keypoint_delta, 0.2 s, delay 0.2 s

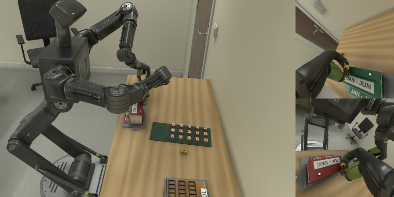R -6 788 1186, -5 100 5, -70 -7 71, 18, tips 14 31 123, 23 64 125, 6 62 124, -10 41 63, -21 39 57. L 4 785 1375, 6 100 5, -81 7 -59, 17, tips 15 -29 125, 24 -61 126, 6 -61 125, -10 -40 63, -21 -39 57. Base. Camera 880, 2 55 84, 100 -3 0

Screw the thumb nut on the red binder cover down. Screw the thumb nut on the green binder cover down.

R494498496486499512540501503t503517494i499490497m500493497r500500495l500501496 L498500508510499511494501459t503477492i498513495m500508496r500500495l501499497
